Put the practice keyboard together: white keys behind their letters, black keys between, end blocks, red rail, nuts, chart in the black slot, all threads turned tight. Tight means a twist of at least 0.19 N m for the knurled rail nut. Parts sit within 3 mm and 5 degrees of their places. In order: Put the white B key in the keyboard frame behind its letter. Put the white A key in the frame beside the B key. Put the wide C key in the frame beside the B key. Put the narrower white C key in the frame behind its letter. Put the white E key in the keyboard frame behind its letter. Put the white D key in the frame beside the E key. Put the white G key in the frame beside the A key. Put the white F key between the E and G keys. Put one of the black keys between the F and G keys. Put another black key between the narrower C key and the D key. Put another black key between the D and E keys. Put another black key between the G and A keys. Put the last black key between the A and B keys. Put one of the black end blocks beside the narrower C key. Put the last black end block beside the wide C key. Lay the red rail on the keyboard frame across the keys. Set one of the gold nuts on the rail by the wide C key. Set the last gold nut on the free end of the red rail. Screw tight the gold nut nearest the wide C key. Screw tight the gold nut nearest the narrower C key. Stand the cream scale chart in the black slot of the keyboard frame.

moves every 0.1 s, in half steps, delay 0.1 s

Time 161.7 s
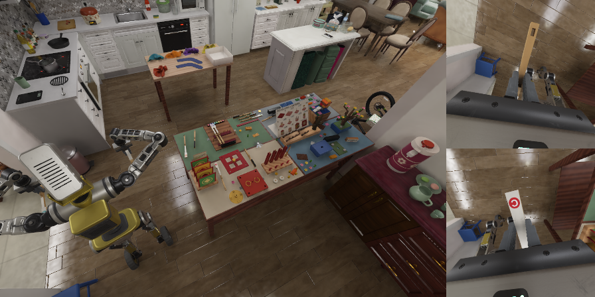C553 R332783450500600500585500553021e403730440 L217783379500600500585500553011e192739316

B545499463
R500498500 B542499465
B539499468
B535499471
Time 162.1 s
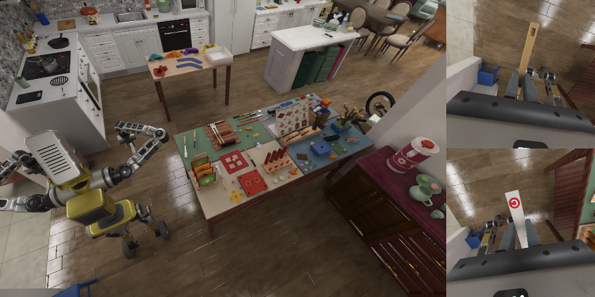C553 R335783466500600500590500543021e404730447 L213783408500600500590500543011e181739347

B532499473
B529499476
B525500479
B522500482
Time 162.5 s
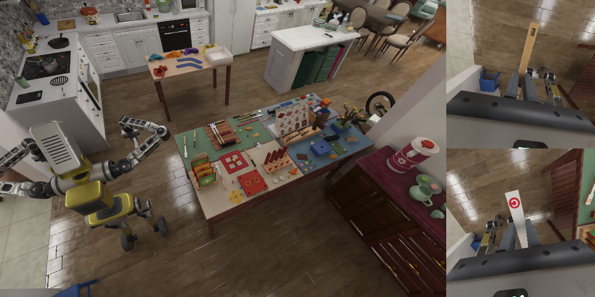C553 R338783476500600500593500536021e406730452 L212783428500600500593500536011e175739368

R499500498 L498498497 B518500485
B514500488
B511500491
B507500494
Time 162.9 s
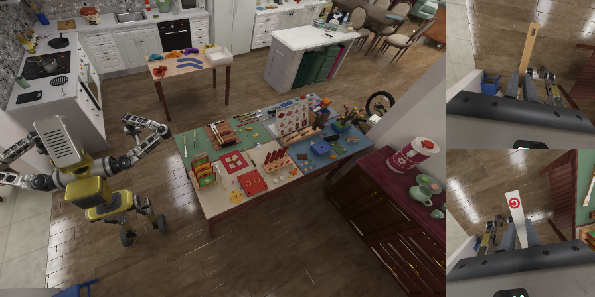C553 R340783482500600500595500532021e406730454 L211783439500600500595500532011e173739379

B503500497
L502500499
hold
hold
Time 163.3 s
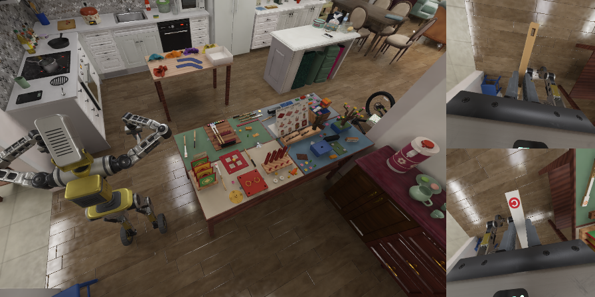C553 R340783482500600500595500531021e407730454 L212783441500600500595500531011e173739381

hold
B501500499
B505500493
B513500484
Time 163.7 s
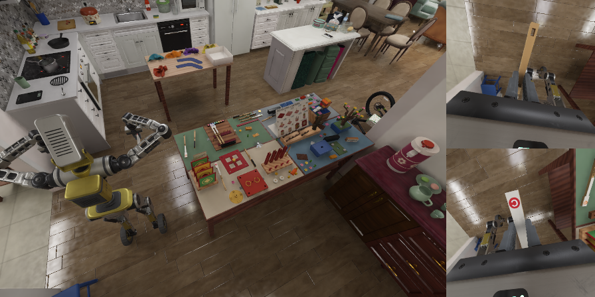C553 R341783483500600500595500531021e407730454 L212783442500600500595500530011e172739382

B523499473
B531499463
L500500504 B538499454
R503500501 B544498446
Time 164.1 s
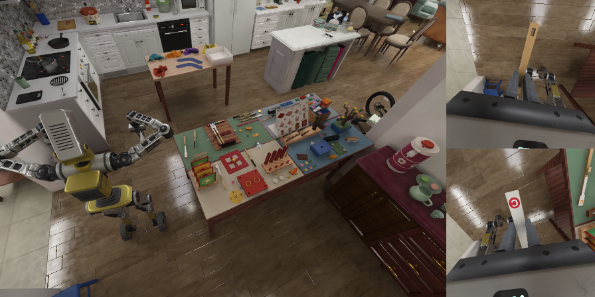C553 R348783490500600500598500520021e411730455 L216783464500600500598500520011e170739409

L501500502 B550497439
B555497433
B559496428
L501500502 B562495424
